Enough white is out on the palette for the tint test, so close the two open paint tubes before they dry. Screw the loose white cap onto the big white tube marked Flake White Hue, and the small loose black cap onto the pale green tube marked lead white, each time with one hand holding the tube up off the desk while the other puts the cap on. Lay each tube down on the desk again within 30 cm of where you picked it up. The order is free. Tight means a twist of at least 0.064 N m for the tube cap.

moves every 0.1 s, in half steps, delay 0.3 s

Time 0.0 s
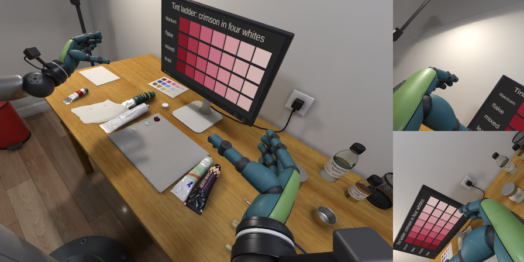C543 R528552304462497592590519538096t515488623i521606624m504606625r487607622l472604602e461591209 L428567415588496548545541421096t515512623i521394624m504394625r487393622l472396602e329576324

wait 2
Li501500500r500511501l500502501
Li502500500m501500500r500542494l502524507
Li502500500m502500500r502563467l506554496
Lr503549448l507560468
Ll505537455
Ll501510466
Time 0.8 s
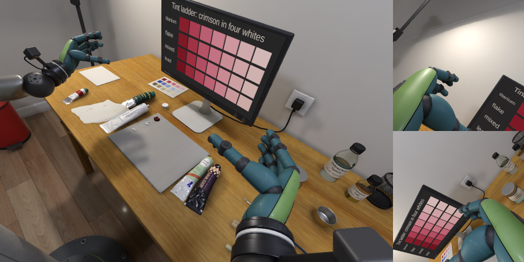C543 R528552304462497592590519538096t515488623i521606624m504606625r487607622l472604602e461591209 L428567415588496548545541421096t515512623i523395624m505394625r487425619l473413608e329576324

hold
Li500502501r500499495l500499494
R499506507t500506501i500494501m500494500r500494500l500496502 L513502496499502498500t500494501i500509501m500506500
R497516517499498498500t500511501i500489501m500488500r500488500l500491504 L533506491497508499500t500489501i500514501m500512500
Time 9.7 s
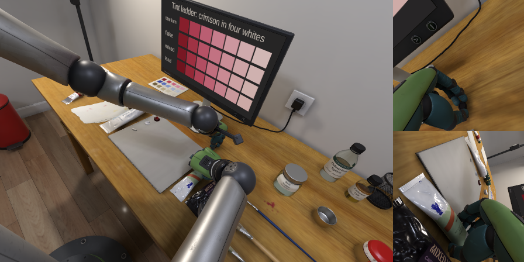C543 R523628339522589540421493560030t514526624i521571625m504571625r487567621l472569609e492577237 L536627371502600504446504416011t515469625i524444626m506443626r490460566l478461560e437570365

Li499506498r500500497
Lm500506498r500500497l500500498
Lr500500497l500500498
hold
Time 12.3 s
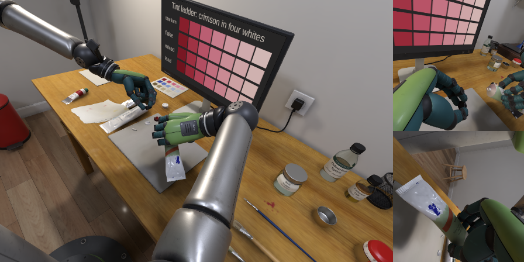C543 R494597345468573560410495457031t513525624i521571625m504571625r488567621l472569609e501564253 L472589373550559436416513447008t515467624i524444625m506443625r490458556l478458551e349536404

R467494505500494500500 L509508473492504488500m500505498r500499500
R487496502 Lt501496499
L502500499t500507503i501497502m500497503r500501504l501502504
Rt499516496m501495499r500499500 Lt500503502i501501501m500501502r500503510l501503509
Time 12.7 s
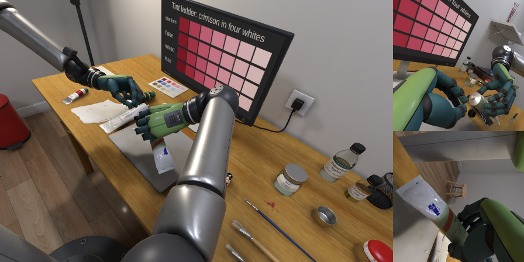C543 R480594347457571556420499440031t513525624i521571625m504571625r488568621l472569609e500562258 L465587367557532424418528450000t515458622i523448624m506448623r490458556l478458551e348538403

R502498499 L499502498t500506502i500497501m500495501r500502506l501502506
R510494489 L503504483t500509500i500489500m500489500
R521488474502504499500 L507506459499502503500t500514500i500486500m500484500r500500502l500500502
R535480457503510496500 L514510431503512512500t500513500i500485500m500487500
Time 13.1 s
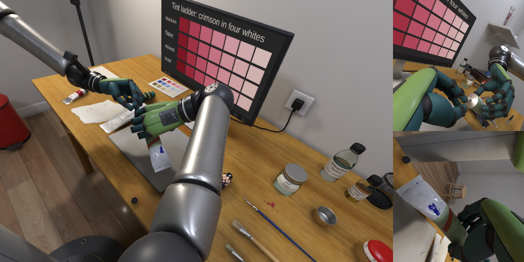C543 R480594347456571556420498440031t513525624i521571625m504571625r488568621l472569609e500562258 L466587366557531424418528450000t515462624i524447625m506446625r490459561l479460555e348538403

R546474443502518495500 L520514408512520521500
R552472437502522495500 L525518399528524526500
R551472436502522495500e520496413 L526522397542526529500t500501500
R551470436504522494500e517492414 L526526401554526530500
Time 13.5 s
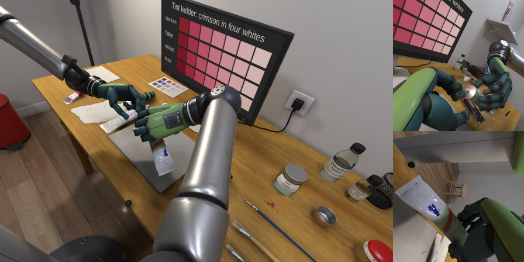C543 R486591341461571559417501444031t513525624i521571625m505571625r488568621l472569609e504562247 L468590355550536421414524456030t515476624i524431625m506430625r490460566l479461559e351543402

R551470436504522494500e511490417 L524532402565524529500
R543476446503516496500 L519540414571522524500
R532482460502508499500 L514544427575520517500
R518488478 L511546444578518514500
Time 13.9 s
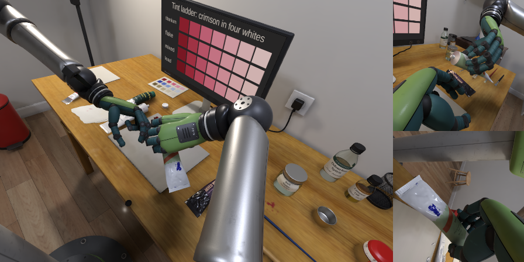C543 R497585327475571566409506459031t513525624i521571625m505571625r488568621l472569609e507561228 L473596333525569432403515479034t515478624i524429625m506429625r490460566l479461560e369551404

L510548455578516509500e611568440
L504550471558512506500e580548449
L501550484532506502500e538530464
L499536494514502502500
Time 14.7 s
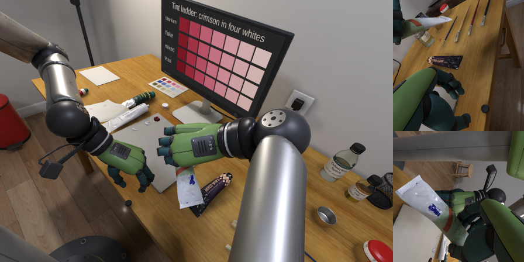C543 R503582320479570568407507465031t513525624i521571625m505571625r488568621l472569609e508560223 L475616317504600500400504506034t515478624i524429625m506429625r490460566l479461560e399572389

L497504493500494500500
L492512484500486500500
L490518478500478500500
L491522477500470500500
L493526481500472500500
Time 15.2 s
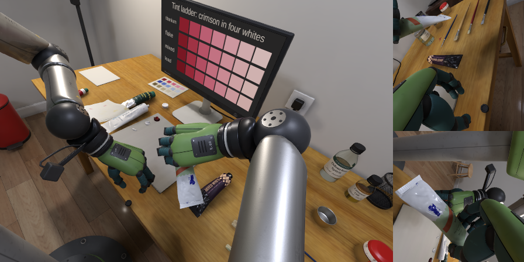C543 R503582320479570568407507465031t513525624i521571625m505571625r488568621l472569609e508560223 L475616316504600500400504504037t515479624i524427625m506427625r490460566l479461560e399573388

L493532486502478499500
L497532493502488499500
L497528495e497504495
L499522498
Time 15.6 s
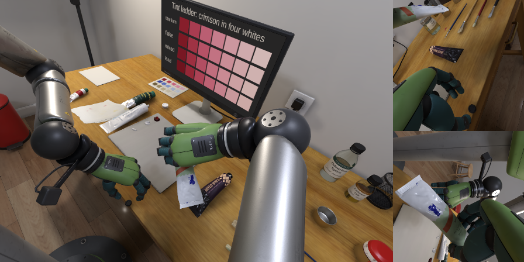C543 R503582320479570568407507465031t513525624i521571625m505571625r488568621l472569609e508560223 L473621312504600500401504485038t515480624i524427625m506427625r490460566l479461560e397580379

L500514500
L498508501
hold
hold
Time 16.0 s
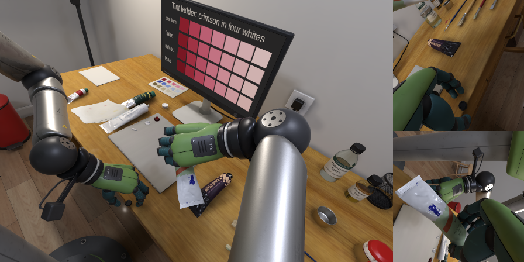C543 R503582320479570568407507465031t513525624i521571625m505571625r488568621l472569609e508560223 L473627311504600501402505479038t515480624i524427625m506427625r490460566l479461560e396582376

L503502501
L505504502t500497500i500503500m500502500
L505504502t500495500i500504500m500504500
Lt500495500i500504500m500504500
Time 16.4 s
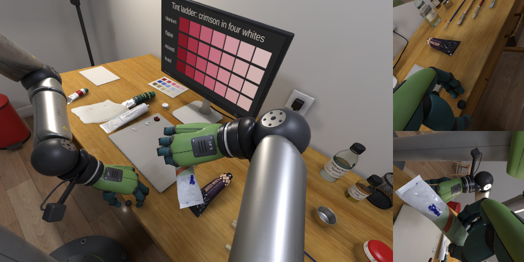C543 R503582320479570568407507465031t513525624i521571625m505571625r488568621l472569609e508560223 L472628311504600501402505479038t515480624i524427625m506427625r490460566l479461560e396583376

L500504500t500496500i500504500m500504500
Lt500496500i500504500m500504500
Li500505500m500504500
Lt500496500i500505500m500504500
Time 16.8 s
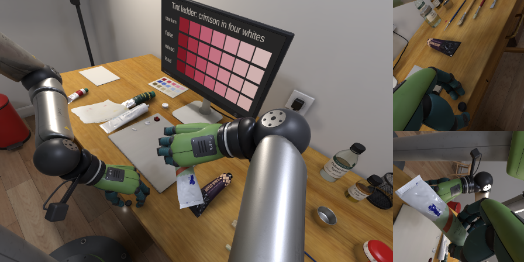C543 R503582320479570568407507465031t513525624i521571625m505571625r488568621l472569609e508560223 L474628311505600501402505479028t515474624i524431625m506432625r490460566l479461560e396583376

Lt500496500i500506500m500504500
Li500506499m500504500
Lt500497500i499507499m500504500
Lt500496500i499507499m500504500
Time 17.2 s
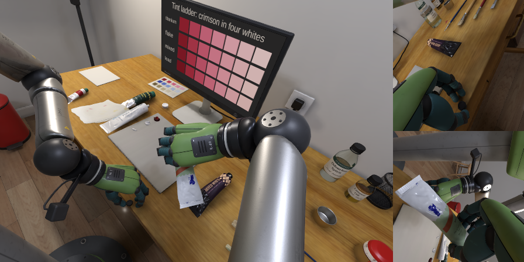C543 R503582320479570568407507465031t513525624i521571625m505571625r488568621l472569609e508560223 L474628311505600501402505479021t515470624i524433626m506436625r490460566l479461560e397583376

Rt501516496i500490498 Lm500504500
Lt499501500i500506500m500499500
Li500504500m500499500
Lt500495499i500500499m500501500
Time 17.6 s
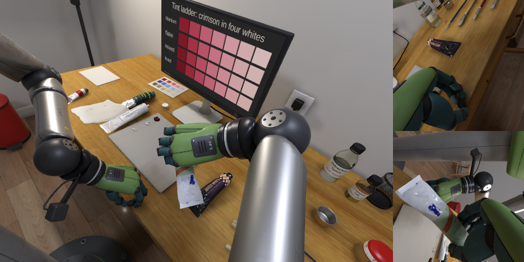C543 R503582320479570568407507465031t513525624i521571625m505571625r488568621l472569609e508560223 L474628311505600501402505479012t516467625i524439625m506440625r490460566l479461560e397583376

Lt501490498i499502499m500504499r500500498l500500498
Lt501487496i499505498m500506498r500500497l501500497
Lt501490497r500500497
Li499507498m500506498r500500497l501499497
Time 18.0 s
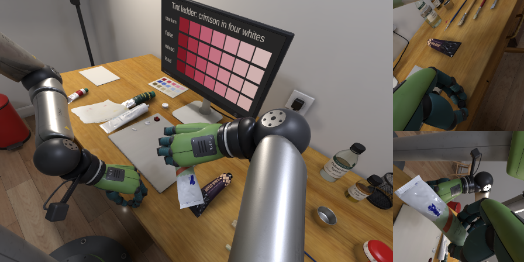C543 R503582320479570568407507465030t513525624i522571625m505571625r488568621l472569609e508560223 L474628311505600501402505479010t515465624i524440625m506440625r490460565l479461559e397583376

Lt500491497i499505498r500500497
Lr500500497l500500498
Li499506498r500500497l500500498
L499502503
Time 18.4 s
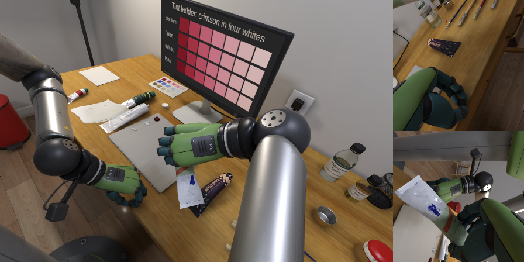C543 R503582320479570568407507465030t513525624i522571625m505571625r488568621l472569609e508560223 L474628311505600501402505479009t515464624i524440625m506441625r490460562l479460556e397583376

L503496505r500499498l500499498
L505488511
L509480514t500492498i499504499r500499498l500499498
L509474518497500499500t500494498m500504498r499499499
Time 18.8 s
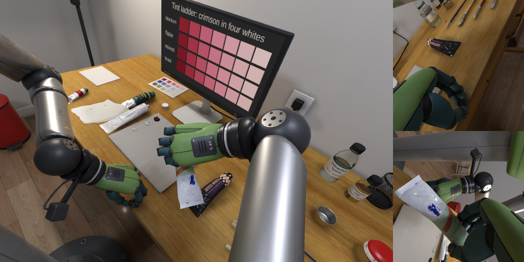C543 R503582320479570568407507465030t513525624i522571625m505571625r488568621l472569609e508560223 L474628312504600501402504479009t515465624i524441625m507441625r490460558l479460553e397582376

L510466526493500499500l500499499
L510454540479504492500r499498499
L507442552464508486500i499503499
L506432564456510481500
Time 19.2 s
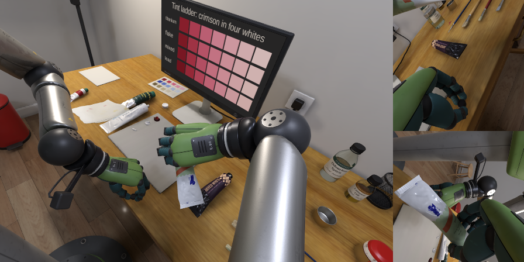C543 R503582320479570568407507465030t513525624i522571625m505571625r488568621l472569609e508560223 L475623315505600500402505479009t515465624i524441625m507442625r490459557l478459551e397581379

L508428567450510479500t500491498i499504499e427402588
L509424571449510478500t501490497m499504498
L510420573449510478500t501489497i499505498m499505498
L513420569449510478500
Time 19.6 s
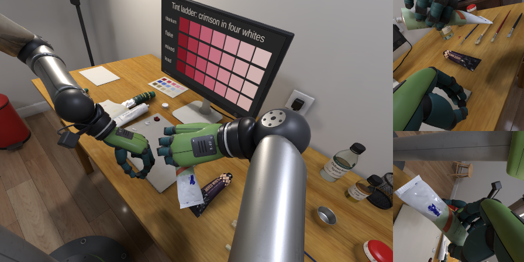C543 R503582320479570568407507465030t513525624i522571625m505571625r488568621l472569609e508560223 L478610325515595473402511484009t515466624i524441625m507442625r490457556l478458551e387569393

L518422565451508477500
L520436550458506478500t500490497
L520450537465504481500
L519458531468504484500t500492498i499504499
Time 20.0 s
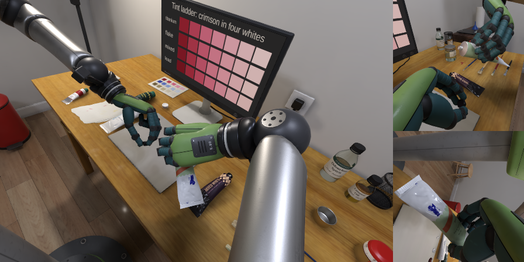C543 R503582320479570568407507465030t513525624i522571625m505571625r488568621l472569609e508560223 L481589341527572436404523485008t515465624i524441625m506442625r490457556l478458551e373541410

L526462521465504481500t500493498m500504498e530480508
L537464504458506478500t500494498i499503499m500503499
L542478486465506481500t500493498i499504499
L541494469481502489500i500503499
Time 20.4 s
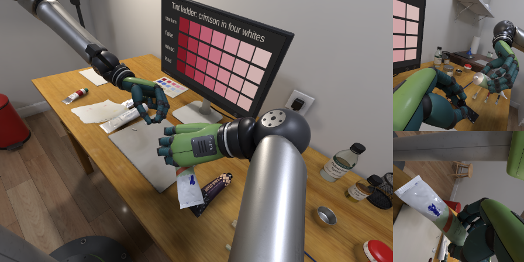C543 R503582320479570568407507465030t513525624i522571625m505571625r488568621l472569609e508560223 L485579347533552421407532481009t515465624i524441625m506442625r490457556l478458551e377530414

Rt501516496i499490497r500499500 L526502470
L511502486
L502500499500500500500
hold
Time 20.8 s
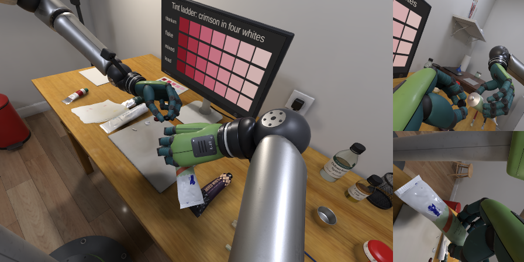C543 R503582320479570568407507465030t513525624i522571625m505571625r488568621l472569609e508560223 L494575342536531412410538477009t515465624i524441625m506441625r490457556l478458551e387537412

hold
L504500498499500498500
L509500496495502498500
L513500494488504499500
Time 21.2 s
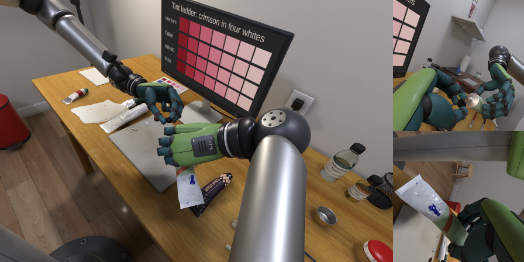C543 R503582320479570568407507465030t513525624i521571625m505571625r488568621l472569609e508560223 L495575342536531412410538477009t515465624i524441625m506441625r490457556l478458551e387537412

L515500495479508497500
L515502495473508495500
L514504493471508496500
L510504493476508496500
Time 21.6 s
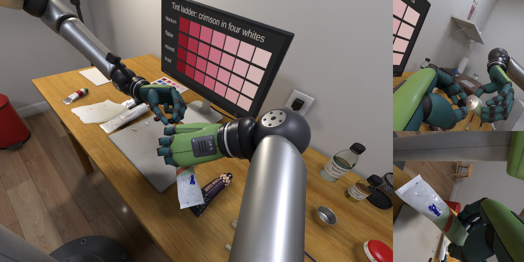C543 R503582320479570568407507465030t513525624i521571625m505571625r488568621l472569609e508560223 L497574341534525409410537477009t515465624i524441625m506441625r490457556l478458551e390538412

L506502495483506497500
L504502494490504498500
L503504492
L503504492
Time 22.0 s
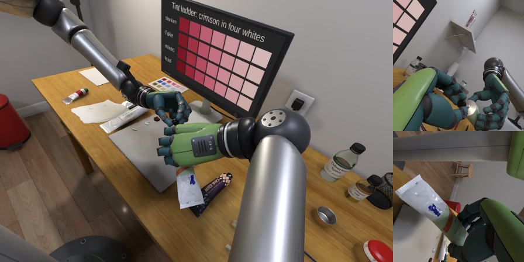C543 R503582320479570568407507465030t513525624i521571625m505571625r488568621l472569609e508560223 L499574339529506404410536475009t515465624i524441625m506441625r490457556l478458551e397543409

L501502493
L501502493
L500500496
L499498498
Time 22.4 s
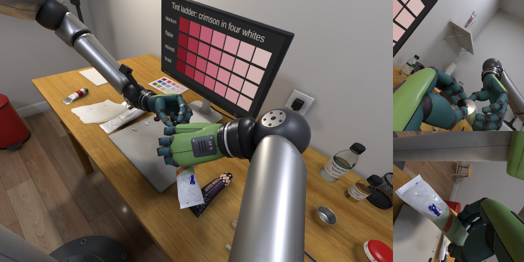C543 R503582320479570568407507465030t513525624i521571625m505571625r488568621l472569609e508560223 L500575338528503404410536475009t515465624i524441625m506441625r490457556l478458551e399544408

L499496498
L498494496507498501500
L498494496517494503500
L498494496524490504500
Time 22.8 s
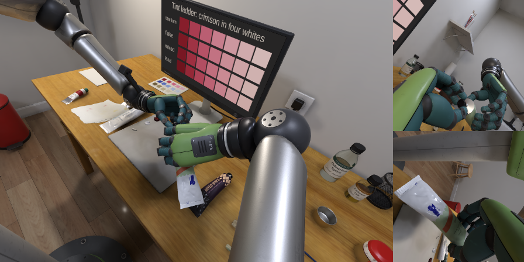C543 R503582320479570568407507465030t513525624i521571625m505571625r488568621l472569609e508560223 L500575337528503404410536475009t515465624i524441625m506441625r490457556l478458551e399545408

L500494496529488504500i499503499m500504498
L500496496527490505500
L500496496524492504500
L500496496519492502500
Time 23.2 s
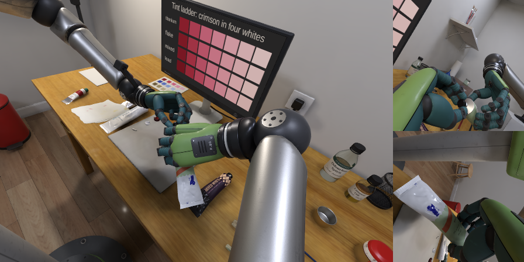C543 R503582320479570568407507465030t514525624i521571625m505571625r488568621l472569609e508560223 L500574336533519408411537475009t515465624i524441625m506441625r490457556l478458551e395542410

L500498496513494500500
L499500498507498501500
hold
hold
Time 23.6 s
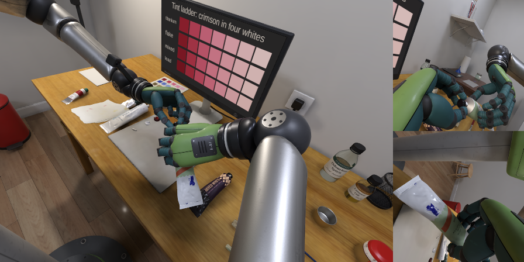C543 R503582320479570568407507465030t514525624i522571625m505571625r488568621l472569609e508560223 L500574336537532413411538476008t515465624i524441625m506442625r490457556l478458551e391542410

hold
L501498502
L500496504
L497494508
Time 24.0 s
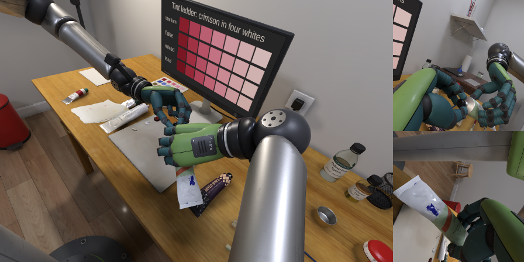C543 R503582320479570568407507465030t514525624i522571625m505571625r488568621l472569609e508560223 L500574336538534414411539476008t515465624i524441625m506442625r490457556l478458551e390543410

L496494511
Rt499516496 L496494511
L498494510
hold
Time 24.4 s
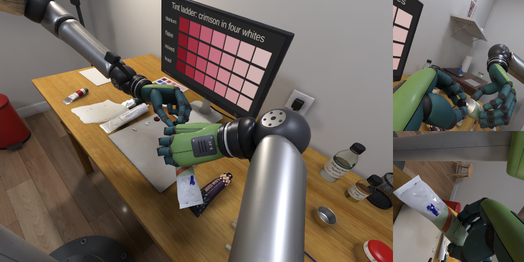C543 R503582320479570568407507465030t514525624i522571625m505571625r488568621l472569609e508560223 L499573337538534414411539476008t515465624i524441625m506442625r490457556l478458551e390541410

hold
hold
L499498498506496499500
L500494496512494501500
L499494494520492504500
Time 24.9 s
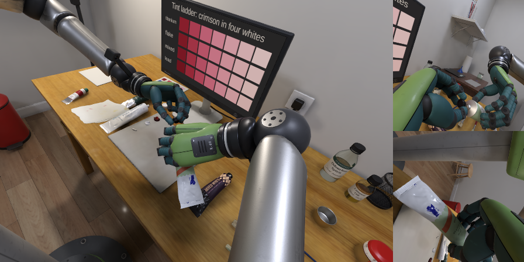C543 R503582320479570568407507465030t513525624i521571625m505571625r488568622l472569609e508560223 L499572339538534414411539476008t515465624i524441625m506442625r490457556l478458551e389540411

L499492489524492504500
L498492487529492504500
L498494492530490503500
L498494496530488503500
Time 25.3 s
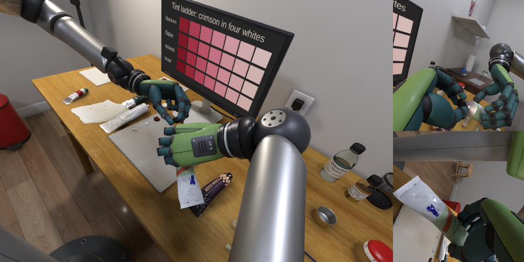C543 R503582320479570568407507465030t513525624i521571625m505571625r488568622l472569609e508560223 L499571338540542419411540476008t515465624i524441625m506442625r490457556l478458551e386543410

L501494497529488504500
L503494496529488504500
L502494495529490504500
L499494494526492503500e516516488
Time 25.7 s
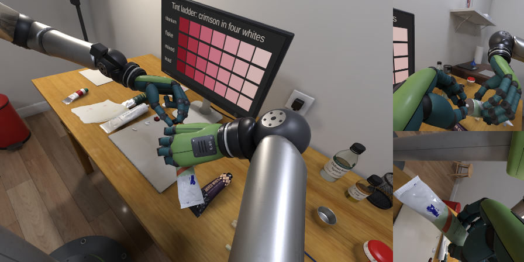C543 R503582320479570568407507465030t513525624i521571625m505571625r488568622l472569609e508560223 L498571337544559433411541479008t515465624i524441625m506442625r490457556l478458551e379560400

L500496496519494502500e514508493
L502500495510496502500
L503502492
L503504492
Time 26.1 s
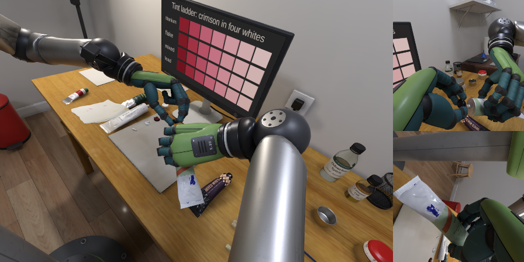C543 R503582320479570568407507465030t513525624i521571625m505571625r488568622l472569609e508560223 L498571337546574452412543481008t515465624i524441625m506442625r490457556l478458551e381567395

L501504493
L501504497
L502504499
L503504501
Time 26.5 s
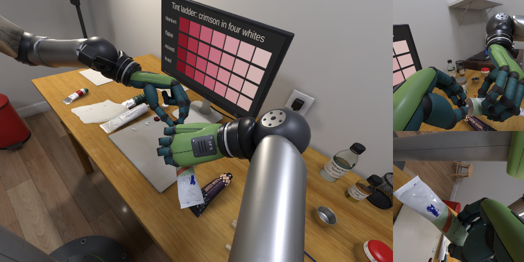C543 R503582320479570568407507465030t513525624i522571625m505571625r488568622l472569609e508560223 L499571335546576454412543481008t515465624i524441625m506442625r490457556l478458551e383569393

L503504501
L501506502490504498500
L500506504478508495500
L500506504474510497500
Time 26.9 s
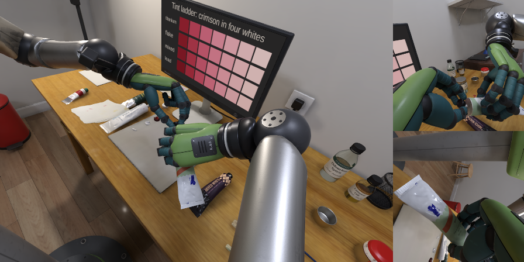C543 R503582320479570568407507465030t513525624i521571625m505571625r488568622l472569609e508560223 L499572335546576454412543481008t515465624i524441625m506442625r490457556l478458551e383569393

L499506503477508498500
L501506502479508497500
L501506502483506497500
L500504500486506498500
